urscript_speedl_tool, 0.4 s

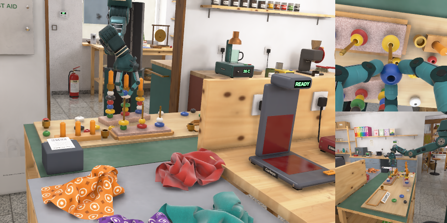R -161 320 1485, 0 100 0, -100 0 -5, 24, tips 0 -21 152, 17 10 152, -18 11 151. Base. Camera 525, 2 26 97, 100 -6 0

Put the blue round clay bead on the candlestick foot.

speedl(in_tool([-0.001, -0.002, 0.015, 0.00, 0.00, 0.00]), a=5)
rq_move(239)
set_thumb([0.000, 0.000, 0.000])
set_index([0.000, 0.000, 0.000])
set_middle([0.000, 0.000, 0.000])
set_base([0.000, 0.000, 0.000])
